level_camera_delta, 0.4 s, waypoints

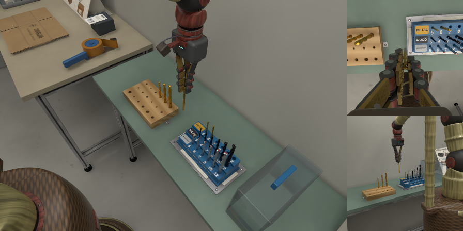R 36 472 505, -1 100 0, 60 1 -80, 5. Camera 1576, -1 77 64, 100 1 0

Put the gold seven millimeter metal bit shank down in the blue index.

R607499420500500499495
